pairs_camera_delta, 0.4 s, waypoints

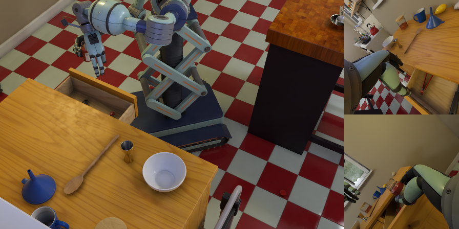R -396 -297 1756, 27 74 -61, -96 17 -21, 35, tips 15 22 124, 21 72 125, 4 72 125, -13 72 121. L -300 -192 1505, 0 64 77, -42 -70 58, 77, tips 15 0 124, 24 -93 126, 6 -93 125, -10 -40 66. Camera 2081, 0 -64 -77

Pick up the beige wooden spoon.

R: position x=-2 y=-27 z=+19 grip=-15 thumb thumb_x=+0 thumb_y=+27 thumb_z=-8 index index_x=+0 index_y=-13 index_z=-3 middle middle_x=+0 middle_y=-10 middle_z=-2 ring ring_x=+1 ring_y=-5 ring_z=-1 | L: position x=+3 y=+42 z=-22 rotation rx=-0.2 ry=-3.5 rz=-3.1 grip=-20 thumb thumb_x=+0 thumb_y=-12 thumb_z=+0 index index_x=+0 index_y=+10 index_z=+0 middle middle_x=+0 middle_y=+12 middle_z=+0 ring ring_x=+0 ring_y=+0 ring_z=+0
